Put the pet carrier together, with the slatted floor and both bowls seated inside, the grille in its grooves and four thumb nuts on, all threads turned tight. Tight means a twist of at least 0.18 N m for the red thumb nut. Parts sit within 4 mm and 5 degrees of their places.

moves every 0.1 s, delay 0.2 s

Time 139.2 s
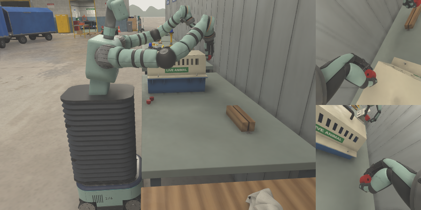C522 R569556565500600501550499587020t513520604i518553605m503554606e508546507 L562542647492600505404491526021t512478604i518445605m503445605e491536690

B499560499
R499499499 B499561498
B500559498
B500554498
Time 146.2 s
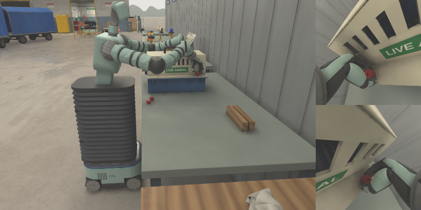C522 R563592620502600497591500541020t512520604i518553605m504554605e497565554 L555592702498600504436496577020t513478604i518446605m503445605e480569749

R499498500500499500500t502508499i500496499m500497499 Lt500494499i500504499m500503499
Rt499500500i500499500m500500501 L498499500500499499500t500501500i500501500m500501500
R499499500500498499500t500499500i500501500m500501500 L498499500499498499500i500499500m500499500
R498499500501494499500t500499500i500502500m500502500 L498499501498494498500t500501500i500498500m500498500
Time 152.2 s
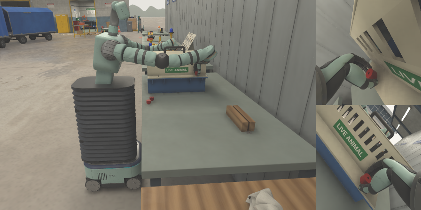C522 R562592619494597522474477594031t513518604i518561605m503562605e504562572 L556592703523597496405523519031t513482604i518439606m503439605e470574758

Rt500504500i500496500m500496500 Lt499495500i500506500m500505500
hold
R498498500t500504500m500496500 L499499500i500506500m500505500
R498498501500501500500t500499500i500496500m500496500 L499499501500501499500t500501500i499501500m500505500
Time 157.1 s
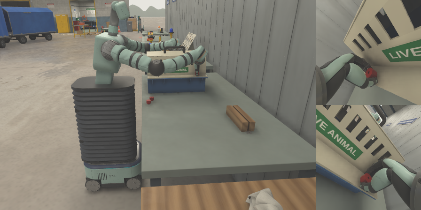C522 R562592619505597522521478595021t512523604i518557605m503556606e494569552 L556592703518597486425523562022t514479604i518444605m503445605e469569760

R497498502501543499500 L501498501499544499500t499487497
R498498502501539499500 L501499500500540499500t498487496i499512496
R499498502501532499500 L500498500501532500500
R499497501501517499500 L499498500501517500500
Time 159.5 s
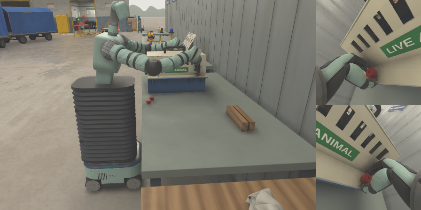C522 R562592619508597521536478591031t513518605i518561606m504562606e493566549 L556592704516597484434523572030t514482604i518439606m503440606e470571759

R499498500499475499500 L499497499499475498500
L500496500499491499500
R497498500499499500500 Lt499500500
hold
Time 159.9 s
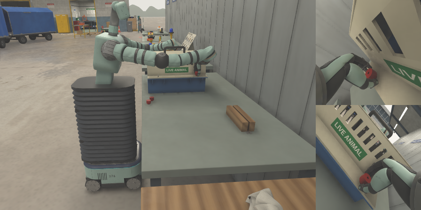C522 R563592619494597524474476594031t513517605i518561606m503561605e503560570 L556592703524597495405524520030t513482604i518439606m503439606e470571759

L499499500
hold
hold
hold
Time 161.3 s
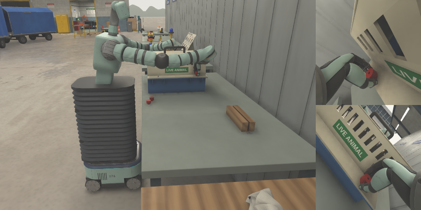C522 R562592619494597523474476594024t512519605i518556606m503556606e503562571 L556592703523597495405524519024t512482605i518444606m503446606e470571759

R496499499500539500500t502519495i499490497m500497498 L499499501501539501500t501484497i499511497m501504498
R496498499501546499500i499489497m500496498 L499499502500545500500t501484496i499512497m501505498
R497499500501548499500m500495498 L500499502500547500500t500486496e516504483
R498499501501548500500t503515496m501493498 L501498501500548500500i500514496m500506498
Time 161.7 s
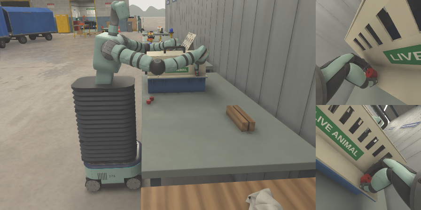C522 R562592619503598522514478596021t512522604i518556606m503557605e497567557 L556592703518598487420522556021t513479604i518444606m503446605e469569761

R498498501501546500500e490496484 L501499501499548500500t500488497
R497498501501542499500 L500499500500543500500
R498498501501538499500 L500498500501538500500
R498498501501530499500 L499498500501530499500
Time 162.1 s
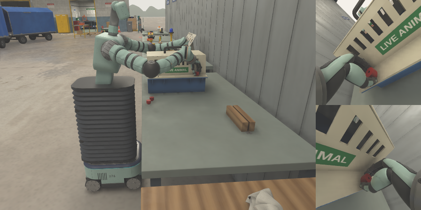C522 R562592619517597515573477564021t512523604i518556606m504557606e489568544 L557592704505597477477524594020t513478604i519443606m503446605e479569750

R498497500501516499500 L497498500501516499500
R498497499500505500500 L497498500501505500500
L497499501
hold
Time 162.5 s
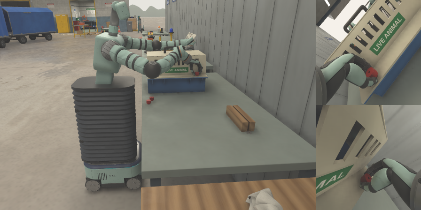C522 R562592619522597509590476535021t512523604i518556606m504558606e490569546 L557592703498597476511524596020t514478604i519444606m503447605e491560734

R498498500
hold
R498498500500500500500
Lt498487497m501504499
Rt501509498i500491498m500494498 Lt499491498i499510497m501503499
Rt500503499i500497499m500498499 Lt500497499i500503499m500501499
R499497499499498500500t500499500i500501500m500501500 L497499501501498500500t501501500i500499500m499500500
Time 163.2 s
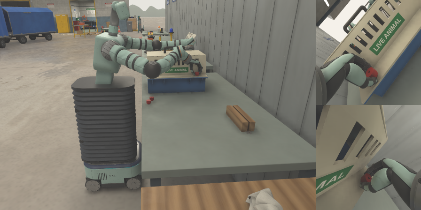C522 R562592620522597509591476535021t512523604i518556606m504558606e490569546 L557592703497597476512524596020t514478604i519444606m503447605e491559733

R499497499499493500500t500499500i499501500m500501500 L497499501501493500500t500501500i500499500m500499500e495511508
R499498499500486500500t500498500i499502500m500502500 L497499501500485500500t500502500i500498500m500498500
R498499499500473500500t500498500i500502500m500503500 L497498501500471500500t500502500i500498500m500498500
R499499498499461500500t500496500i500503500m500504500 L497498500500460500500t500504500i500496500m500496500
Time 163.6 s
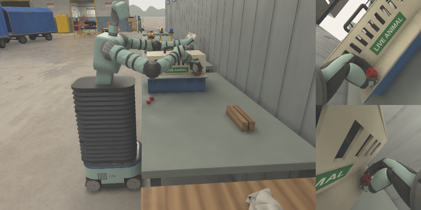C522 R562592619522597510589476539025t512521605i518559606m503559606e490568545 L557592703498597477507523597024t514480604i519442606m503445606e490562736

R500498497500457500500t500497500 L496498500500456499500t500502500
R501497498501456500500m500500499 L497498500499455499500i500497500m500496500
R502498499501455500500i500500499 L498498499499455499500i499500499e477504522
R501499500501454500500m500498499 L497499497499456499500
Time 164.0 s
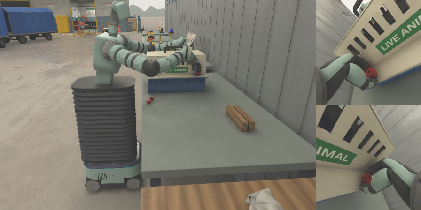C522 R561592619514597518557477579031t512518604i518562606m503563606e489566543 L556592704510598481456522587030t513483604i519438606m503441606e476571753

R500498500500454500500t501500500m500499500 L497499497499456499500t499500500
R500498500500459499500 L498498498499460499500i499501500
R499497501500476499500 L500496499499476499500
R497498501 L500497500499491499500
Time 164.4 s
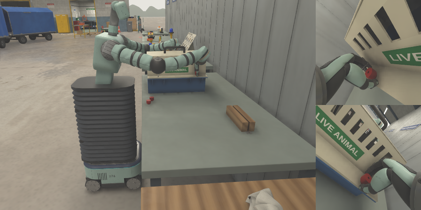C522 R562592618498597524494476597031t512518604i518561605m503562605e500564561 L556593703521597492411522540032t513483604i518438605m503439606e469572760

hold
hold
hold
Rm500499500 L499499500m501501500
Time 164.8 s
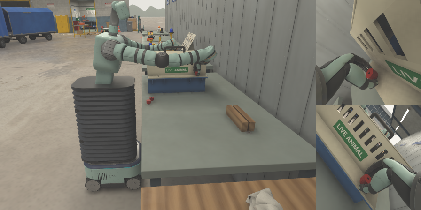C522 R562592619494597524473476593031t513518604i518562605m503561605e503560570 L556592703524597495405524519031t513483604i518439605m503439606e470572758

Rt500505500i500495500m500495500 Lt500495500i500505500m501506500
Rm500495500 L499498500500501500500
R498498500t500502500i500495500m500495500e502503507 Li500505500m500506500
R498498500500501500500t500499500i500495500m500495500e501505507 Lt500501500i500505500m500506500
R498499501500502500500i500495500m500500499e501503504 L499499500500501500500i500501500m500504500
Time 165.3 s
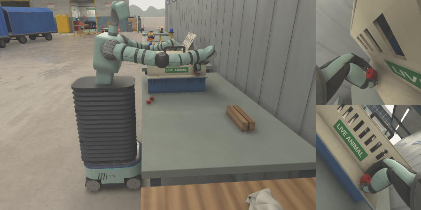C522 R562592619494597523474476593025t513520605i518558605m503558605e503560570 L556592703523597495405524519025t513481604i518442605m504443606e470572759

R498499500500505500500t500504499i500499499m500499499e498504495 L499499500501506500500t501493499i500504499m500502499
R498499499500521500500t500511498i500497499m500498499 L498500500501521501500t501486497i500507498m500502498
R497499499499537500500t501516496i499494498m500495499 L499500501500537501500t501483496i500510497m500504498e498497503
R497498500500545499500t502516496i499492498m500494498 L500499502500545500500t501485496m500505498
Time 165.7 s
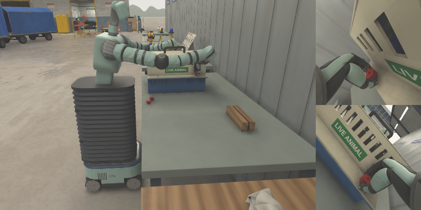C522 R562592619494597523476476594024t513518605i518555606m503556605e503563569 L556592703523597495405524522024t513482605i518444606m504446606e470572759

R497498500501547499500i499491497 L500499502500547500500
R497499501501548500500m501493497e480501470 L501499501499547500500t501487497i499511497
R497499502501547500500i499490497 L501499501499547500500t500488497
R497498502501542499500 L500498500500543500500
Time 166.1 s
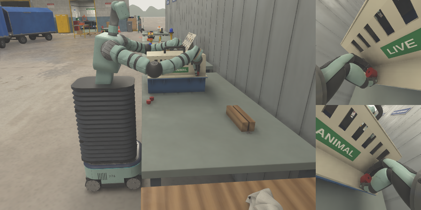C522 R562592619509597520538478590021t512522604i518556605m503556605e492569549 L556592704514598483437522575021t513478604i518443606m503446606e472570758

R498498501501537499500e503504505 L500499500500538500500
R498497501501532499500 L499499500501532500500
R498497501500519499500 L498498500501518500500
L497498500501506500500
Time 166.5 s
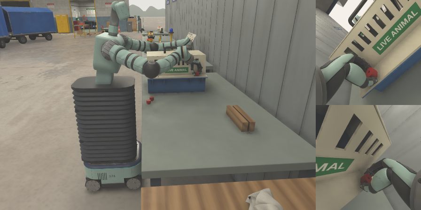C522 R562592619520597512584477549021t511522604i518556605m504557605e489569544 L557592704500597475496525597021t514478604i518443606m503446605e486564741

hold
hold
R498498500
Rt504513497m500491497 Lt498488497i499512496
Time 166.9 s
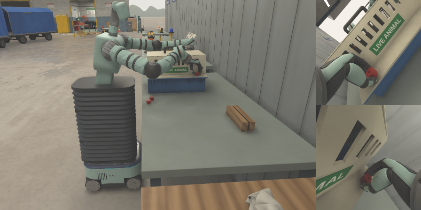C522 R562592619523597508591476534021t512522604i518556605m504557605e491570546 L557592703497597476512524596021t514478604i518443606m503446605e491559733

hold
hold
Rt503510498i500491498m500493498 Lt498490497i500510497m500504498
R498497500500498500500t501504499i500497499m500497499 L497499501500498500500t499496499i500504499m500502499
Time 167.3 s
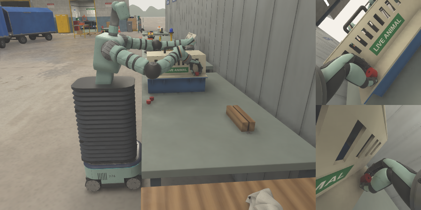C522 R562592619523597508591476534021t512523604i518556605m503557605e490570546 L557592703496597476512524596021t514478604i517443605m503446605e491559733

R499497500500493500500t499500500i500501500m500501500 L497499501500493500500t500501500i500499500m500499500e495511508
R499498500500487500500t500499500m501501500 L497498501500487500500i500499500m500499500
R498499499499474501500t500498500i500501500m501502500 L497498501500473500500t500502500i500498500m500498500
R499499498499462501500t500498500i500502500m500502500 L497499501500461499500t501502500i500498500m500498500
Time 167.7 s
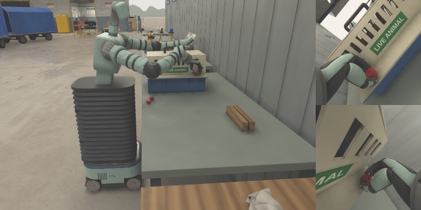C522 R562592619522597509589476539023t513522604i518557605m503558606e490569546 L557592703497597477507524597023t513479604i518442605m503445605e490562735

R500498498500457500500t500497500i500502500m500503500 L496498500500456499500t501503500i500497500m500497500
R501497498501455500500 L497498499500455499500i500497500
R502498498501455500500 L498499499499455499500t500501500i500499500m500498500e477505523
R501499499501455500500i500501500m500500499 L498498498499456499500t499500500m500497500
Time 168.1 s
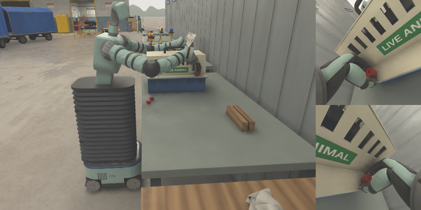C522 R562592619512597519552478582029t512519604i518560606m503561606e490567544 L556592704511598481450522584029t514482604i518439606m503442606e476571753

R500498500500455500500 L497498497499457499500i500501500
R500497501500458500500 L498498498499459499500e504505495
R499497501500474500500 L499497499499473499500
R497498501499490499500
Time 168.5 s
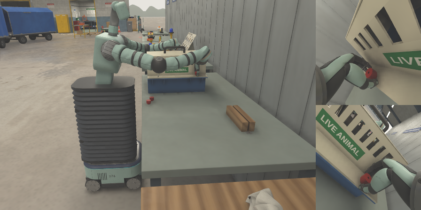C522 R562592619497597524489476596030t512518604i518561606m503561605e499565560 L556592703521597492409522535031t513482604i518438606m503439606e469571760

L499498500500498500500
R497498499
Rt500502500i500497500m500498501 L499498500t500498501i500503500m500503500
Rt500505500i500494500m500496500 L499498500t500496501i500506500m500506500
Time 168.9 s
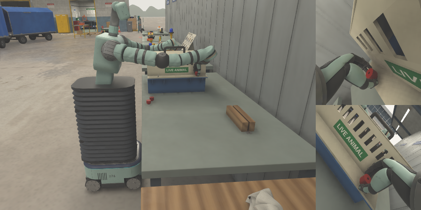C522 R562592619494597523473476593030t512518604i518561606m503561605e504561570 L556592703523597495405523519031t513482604i518438606m503439606e470573758

R498499500500501500500i500494500m500495500 Lt500495500i500506500
Rt500499500i500494500m500495500e501503506 L499498500500501500500t499499500i500506500m500506500
Rt500499500i500498500m500495500 Li500501499m500506499
R497499500500502500500t500502500i500497500m500499500 L499498500500501500500m500506499
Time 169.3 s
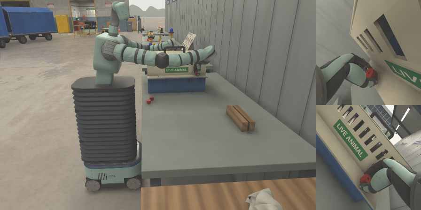C522 R562592619494597523473477594024t513520605i518556606m503558605e504561570 L556592703523597495405523519025t513481605i518443606m503443606e470573758

R498499500500505500500t501509498i499495498m500499499 L498498500500504500500t500492498i500506498m500501499
R498499499500520500500t501515496i499492497m500498498 L498499500501520500500t501487497i499510498m500502499
R497498500500538500500t502517495i499490496m500496498 L499499501501538500500t501486496i499510498m501503498
R496498500500546500500t502516496e471522454 L500499502500545500500i499511497m501505498e505499496
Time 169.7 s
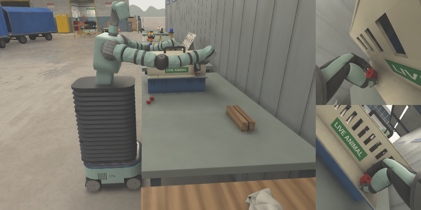C522 R562592619495597523477476594023t512519605i518555606m503556605e503563569 L556592703522597495405523523023t513481605i518443605m503446606e470572759

R497498500500548500500t502514497i499489497m501495499e474512462 L500499503499547500500t500486496i500512497
R497498501500548499500 L500498502499548500500t499485496i500513496m500506498
R497498501501547499500m501494498e488497482 L500498501499547500500i499514496
R497498501501543499500 L500499500499544499500
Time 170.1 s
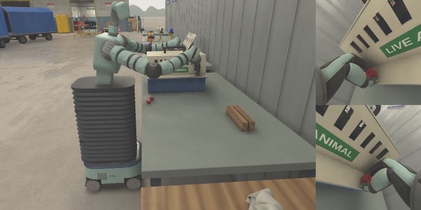C522 R562592619511598519547479586021t512522604i518556606m503557605e492571549 L556592704512598482444522580021t514478604i518443606m503445605e472571758

R497498502501539499500 L500499500500540500500
R498498502501532499500 L499498500501532500500
R498497500501517499500 L498498500501517499500
R498497500
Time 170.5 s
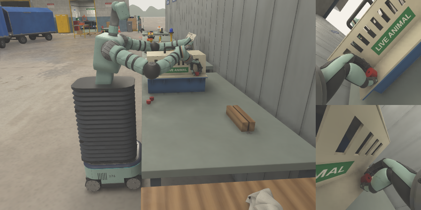C522 R562592619521597510588477542021t511523604i518556606m503558606e490570545 L556592704499597476502524597021t514478604i518443606m503446605e487565741

Rt503512497i499486496
hold
R498498500 L497498500500500500500
hold
hold
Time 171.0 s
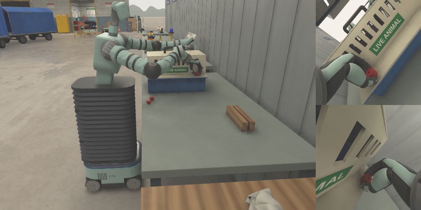C522 R562592619522597508591476534021t512523604i518556606m503557606e490570547 L556592704498597476511524596021t514478604i518443606m503446605e491560734

R498498500
Rt502509498i500491497m500495498 Lt498490497i499510497m501504498
Rt501503499i500497499m500499499 Lt500497499i500503499m500501499
R498497500500498500500t500499500i500501500m500501500 L498499500500498500500t500501500i500499500m500499500
R498497499500493500500t500499500i499501500m500501500 L498499501500493500500t500501500i500499500m500499500e496510504
R498498499499486500500t500498500i499501500m500502500 L497498501500486500500t500501500i500498500m500498500
R498499499499472501500t500497500i500502500m500502500 L497499501500472500500t500502500i500498500m500498500
R499499499500461501500t500496500i500503500m500504500 L497499500500460500500t500504500i500496500m500496500
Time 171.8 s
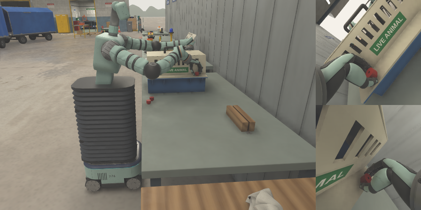C522 R562592619522597510589476538024t512521604i518558606m503559606e490570546 L557592703499597476507524597024t514480604i518442606m503444605e489563736

R500497498500457500500 L497498500500455500500t500503500i500497500
R501497497500455500500i500503499m500501499e513505519 L497498499499455499500t500501500m500496500
R502498498501455500500i500501499m500499499 L497498498499455499500t499500500i500500499m500498500
R501498500501455500500t501500500i500500499 L497498498499456499500i500501500e486499514
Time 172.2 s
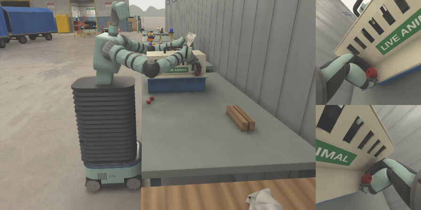C522 R561592619513598517558478578031t512518604i518561606m503563606e490567544 L556592704510598481455522587031t514483604i518438606m503441605e476572752

R500498501501454500500i500499500m500499500 L498498498499456499500
R500498501501459500500 L499498498499460499500
R499498501500476500500 L499498499499476499500
hold
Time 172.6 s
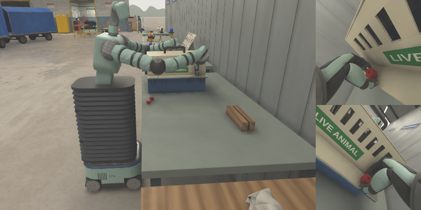C522 R562592619498597524495476597031t512518604i518562605m503562605e499566561 L556592703521597491411523539032t513483604i518438606m503439606e469573760

hold
hold
R497499499499500500500 L499498500
Rt500503500i500496500m500497500 Lt499497500i500506499m501504499
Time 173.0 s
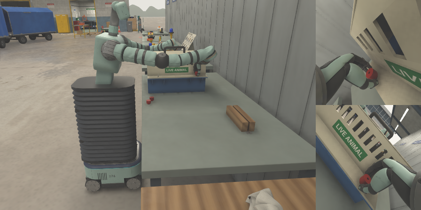C522 R562592619493597523474476594031t513517604i518561605m503561605e503561571 L556592703523597495405524519032t513483604i518438606m503439606e470573758

Rt500504500i500495500m500496500 L500498500t499495500i500507499m501506499
R498499500t500504500i500495500m500496500 L500498499i500506500m500505500
Rt500499500i500494500m500496500e501504505 Lt500501500i499500500m500504500
R498499500500501500500i500494500m500496500 Lm500504501
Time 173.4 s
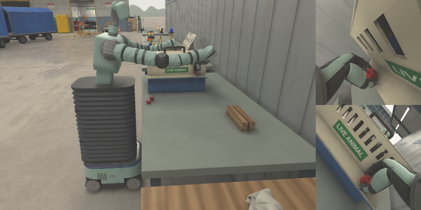C522 R562592619493597522474477594027t513519604i518558605m503559605e503561571 L556592703523597495405524519026t513481604i518443605m504442605e470573758

R499499500500502500500i500499500m500498500 L500499500500502500500m500505500
R499498500500507499500t500506499i500498499m501500500 L500499500500507500500t501494499i500505499m500500499
R497499499500523499500t500512498i500494498m500499499 L499500500500523500500t501489498i500507499m500500499
R497499499500540500500t501517496i499491497m500496498 L499499501501540500500t500491498i500505499
